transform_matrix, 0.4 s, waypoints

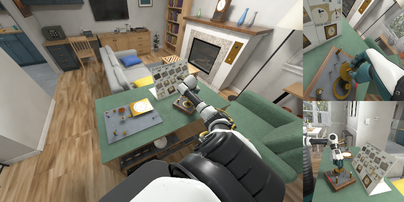R 383 -686 116, 0 -2 -100, 12 -99 2, 5, tips 14 36 124, 24 58 125, 5 55 125, -10 43 56, -22 42 51. Base. Head -35 46. Camera 56 -54 698, 57 -40 -72, -58 -81 0
matrix: 0.993 0.117 -0.005 0.383 0.117 -0.993 -0.021 -0.686 -0.007 0.020 -1.000 0.116; gripper: 0.005; thumb: 0.014 0.036 0.124; index: 0.024 0.058 0.125; middle: 0.005 0.055 0.125; ring: -0.010 0.043 0.056; little: -0.022 0.042 0.051
base: 0.000 0.000 0.000
head: -0.619 0.800

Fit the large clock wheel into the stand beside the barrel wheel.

matrix: 0.993 0.122 -0.006 0.383 0.121 -0.992 -0.019 -0.686 -0.008 0.018 -1.000 0.106; gripper: 0.000; thumb: 0.015 0.049 0.119; index: 0.022 0.052 0.123; middle: 0.006 0.047 0.121; ring: -0.010 0.044 0.056; little: -0.021 0.042 0.051
base: 0.000 0.001 0.000
